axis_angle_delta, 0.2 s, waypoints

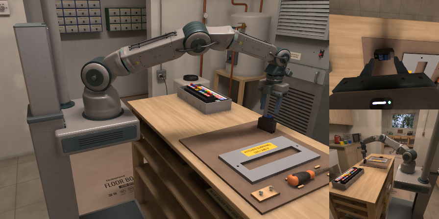R 715 -239 110, 0 0 -100, 18 -98 0, 56. Base. Camera -120 -970 521, 39 84 -38, 91 -42 0

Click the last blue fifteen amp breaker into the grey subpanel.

position: 0.0 0.0 -0.2; rotation: -0.42 -0.07 0.91 0.1
base: 0.0 0.0 0.0
